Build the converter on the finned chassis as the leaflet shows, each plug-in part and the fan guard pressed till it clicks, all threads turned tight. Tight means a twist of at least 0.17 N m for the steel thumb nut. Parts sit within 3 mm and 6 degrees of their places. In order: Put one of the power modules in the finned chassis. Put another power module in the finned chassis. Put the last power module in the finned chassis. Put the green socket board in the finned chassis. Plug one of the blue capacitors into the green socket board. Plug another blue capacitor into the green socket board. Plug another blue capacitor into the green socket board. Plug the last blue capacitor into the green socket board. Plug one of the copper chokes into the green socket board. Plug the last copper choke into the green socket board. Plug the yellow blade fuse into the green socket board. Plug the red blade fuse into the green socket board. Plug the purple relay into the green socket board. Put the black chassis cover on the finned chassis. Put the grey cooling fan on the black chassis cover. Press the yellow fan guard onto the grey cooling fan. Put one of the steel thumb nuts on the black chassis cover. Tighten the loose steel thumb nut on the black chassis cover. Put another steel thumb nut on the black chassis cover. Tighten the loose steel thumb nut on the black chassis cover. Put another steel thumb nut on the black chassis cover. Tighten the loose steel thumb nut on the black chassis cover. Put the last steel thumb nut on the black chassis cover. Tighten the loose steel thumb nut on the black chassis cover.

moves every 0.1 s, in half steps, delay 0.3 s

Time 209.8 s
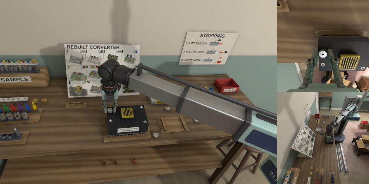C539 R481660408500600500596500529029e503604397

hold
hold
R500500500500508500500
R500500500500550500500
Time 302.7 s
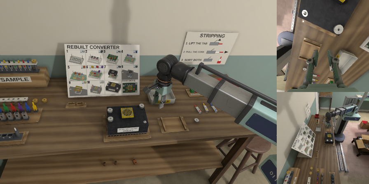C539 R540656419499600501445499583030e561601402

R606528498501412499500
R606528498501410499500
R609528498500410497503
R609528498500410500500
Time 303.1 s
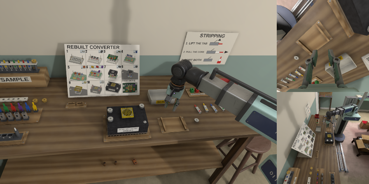C539 R559661419499600500410499543034e577605401

R609530498500410500500
R610530500500410500500
R609530498501414499500
R593532499501426499500
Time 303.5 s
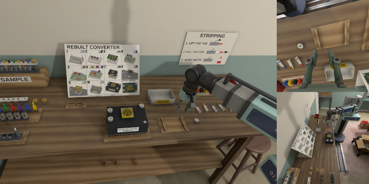C539 R575665418499600500400499496037e592608399

R572532500501442499500
R544526500500464497500
hold
hold
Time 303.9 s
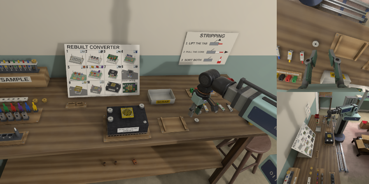C539 R592670418499600500412499452037e607612397

R503502500500498500500
hold
hold
R501520499
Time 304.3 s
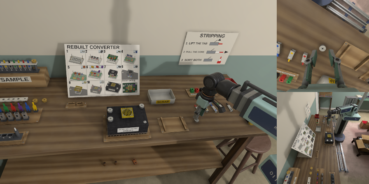C539 R598673418499600500421499439037e611615397

R501538499
R501550499
R503550500
R501536501
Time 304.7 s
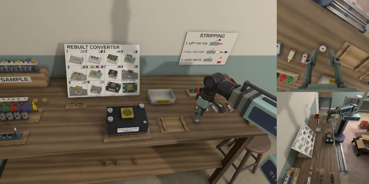C539 R598674418499600500421499438037e611615397

hold
hold
hold
R501500499501500499464
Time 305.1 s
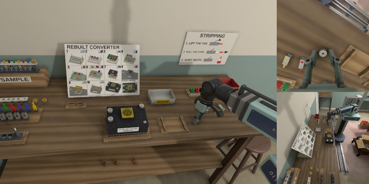C539 R598681418499600500421499439037e612621397

hold
hold
hold
hold
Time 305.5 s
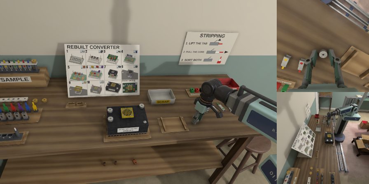C539 R598682418499600500421499439037e612622397

hold
R496476498500496500500
R489454497500488500500
R476440492500472500500
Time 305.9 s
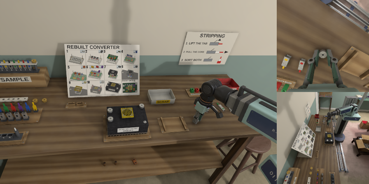C539 R598682418500600500421500439024e611622397

R465440489500454500500
R449450485500436500500
R441460482499424501500
R434472480499416501500
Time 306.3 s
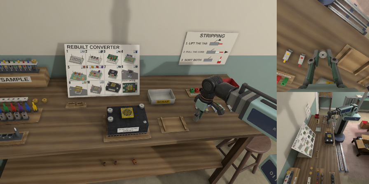C539 R596676417500600500426500432024e610618396

R431478477500412500500
R428482477500410500500
R428482477500410500500
R430482479500410500500
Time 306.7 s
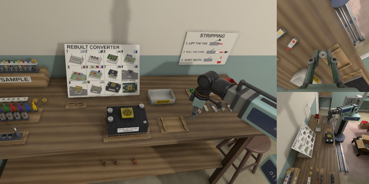C539 R587669415500600500459500409024e604612395

R430482479500410500500
R430482479500410500500
R428484477499410501500
R428484477499410501500
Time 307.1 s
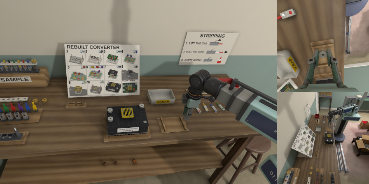C539 R576667411500600500506500400024e594610393

R428482477499410501500
R428482477500410500500
R428482477500410500500
R428482477500410500500
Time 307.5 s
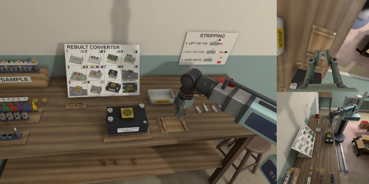C539 R567664408500600500547500412024e584608391

R428482477500410500500
R427482479500410500500
R426482477500410500500
R426482477500410500500
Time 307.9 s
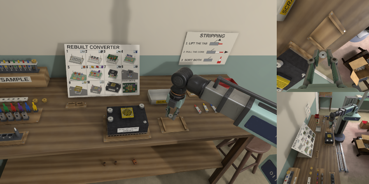C539 R554661404500600500586500450024e574605388

R427482476499410501500
R427482476499410501500
R427482476499410501500
R426482477500410500500
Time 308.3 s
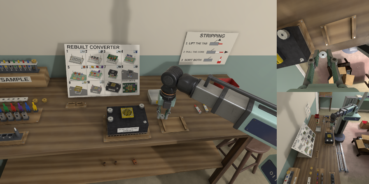C539 R542658401501600500600499496024e564603386

R428484477500412500500
R438492482500424500500
R451502483500440500500
R469506491500462500500
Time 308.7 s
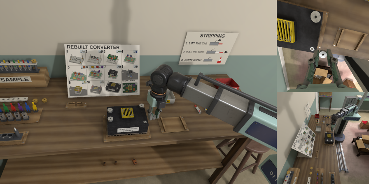C539 R531655397500600500590500543024e553601384

hold
hold
hold
hold
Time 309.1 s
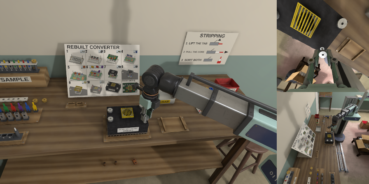C539 R523655395501600500572499569024e545600382

hold
R500508500
R500516500499500501500
R500520500
R501518501
R500516500
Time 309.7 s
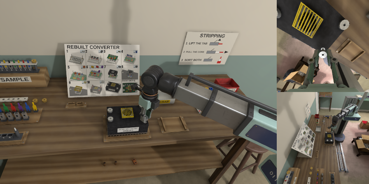C539 R523656395500600500571500570024e544600382

R500514500
hold
hold
hold
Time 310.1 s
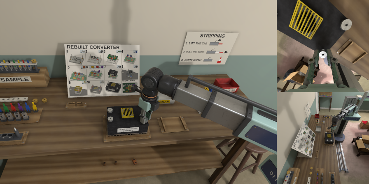C539 R523659395500600500571500570024e545603382

R500504500500550500500
R500504500500600500500
R500504500500640500500
R500504500500658500500
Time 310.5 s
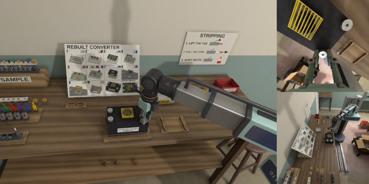C539 R523660395500600500571500570024e545604382

R500504500500664500500
R500504500500666500500
R500504500500666500500
R499504499500668500500
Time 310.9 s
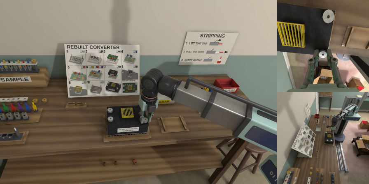C539 R523660395500600500598500518024e545604382

R499504499500668500500
R499504499500668500500
R499504499500666500500
R499504501500666500500
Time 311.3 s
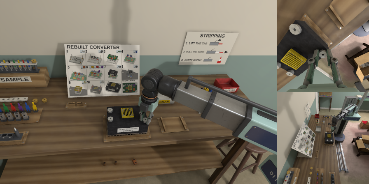C539 R523660395500600500583500445024e545604382

R499504501500666500500
R499504501500668500500
R499504501500668500500
R499504501500668500500
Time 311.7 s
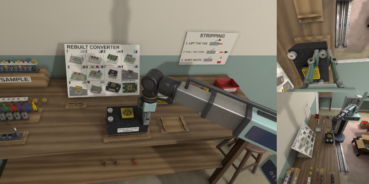C539 R523660395500600500509500400024e545604382

R499504501500668500500
R499504501500668500500
R499504501500668500500
R499504501500666500500
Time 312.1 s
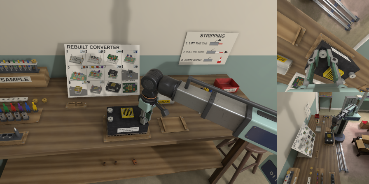C539 R523660395500600500421500438024e545604382

R499504501500666500500
R499504501500666500500
R499504501500668500500
R500504500500668500500
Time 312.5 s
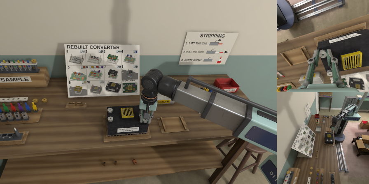C539 R523660395500600500403500523024e545604382

R501504501500668500500
R501504501500660500500
R500504500500618500500
R500504500500570500500
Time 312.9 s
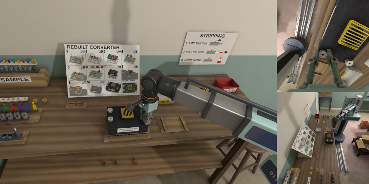C539 R523660395500600500456500590024e545604382

hold
hold
hold
hold
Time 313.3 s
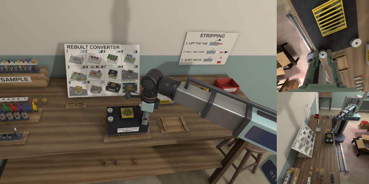C539 R523660395500600500524500597024e545604382

R500504500500500500510
R500504500500500500505
hold
hold
R500502500500492500500
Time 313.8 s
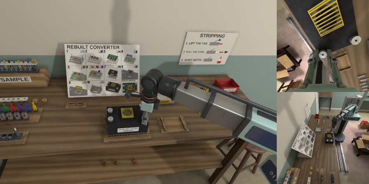C539 R523660395500600500528500596024e545604382

R500500500500452500500
R500500500500404500500
R500500500500364500500
R500500500500346500500
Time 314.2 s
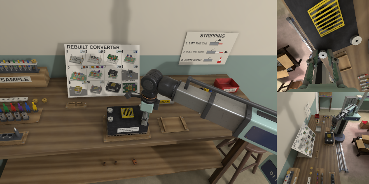C539 R523660395500600500528500596029e545604382

R500500500500338500500
R500500500500336500500
R500500500500336500500
R500498500500336500500
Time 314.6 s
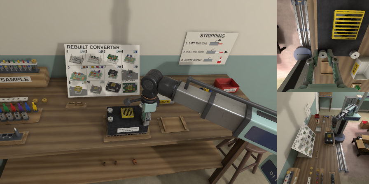C539 R523660395500600500470500595029e545604382

R500498500500334500500
R500498500500334500500
R500500500500334500500
R500500500500336500500
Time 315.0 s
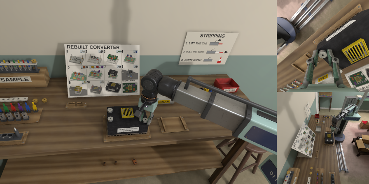C539 R523660395500600500412500547029e545604382

R500500500501336499500
R500500500501336499500
R500500500501334499500
R500500500500334500500
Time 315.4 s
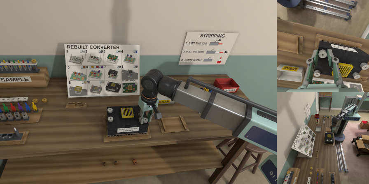C539 R523660395500600500413500451029e545604382

R500500500500334500500
R500500500500336500500
R500498500500336500500
R500498500500336500500
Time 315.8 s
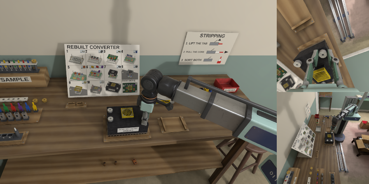C539 R523660395500600500471500404029e545604382

R500498500500334500500
R500500500500334500500
R500500500500334500500
R500500500500336500500
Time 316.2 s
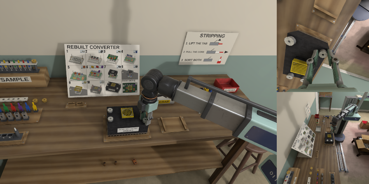C539 R523660395500600500565500424029e545604382

R500500500500336500500
R500500500500344500500
R500500500500384500500
R500500500500432500471
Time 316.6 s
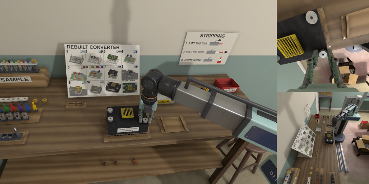C539 R523660395500600500600500491029e545604382

R500500500500470500500
hold
hold
hold
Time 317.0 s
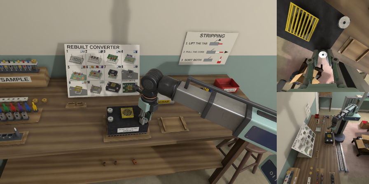C539 R523660395500600500576500565029e545604382

hold
R500500500500508500500
R500500500500550500500
R500500500500598500500
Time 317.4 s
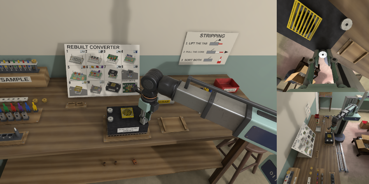C539 R523660395500600500572500569024e545604382

R500500500500636500500
R500500500500654500500
R500500500500660500500
R500500500500664500500
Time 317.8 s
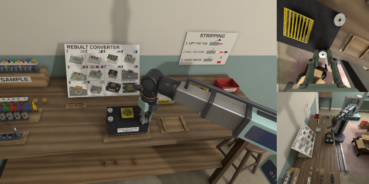C539 R523660395500600500589500545024e545604382

R500500500500666500500
R500500500500666500500
R500500500500666500500
R500500500500664500500
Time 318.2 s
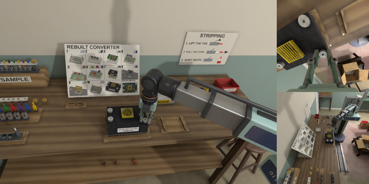C539 R523660395500600500593500462024e545604382

R500500500500664500500
R500500500500664500500
R499500501500666500500
R499498501500666500500
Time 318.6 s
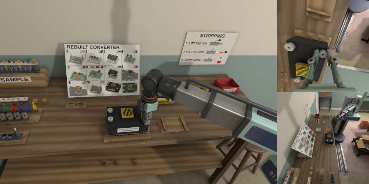C539 R523660395500600500529500404024e545604382

R499498501500666500500
R499498501500666500500
R499498501500666500500
R499498501500664500500
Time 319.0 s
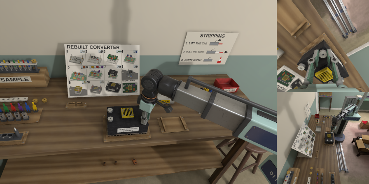C539 R523660395500600500454500411024e545604382

R499498501500664500500
R499498501500664500500
R499498501500666500500
R500498500500666500500
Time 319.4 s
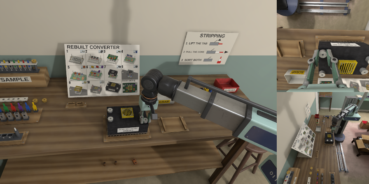C539 R523660395500600500400500491024e545604382

R500498500500666500500
R500498500500666500500
R500498500500666500500
R500498500500656500500
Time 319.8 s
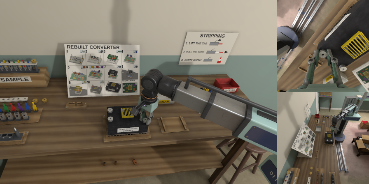C539 R523660395500600500430500571024e545604382

R500498500500616500500
R500498500500568500500
hold
hold
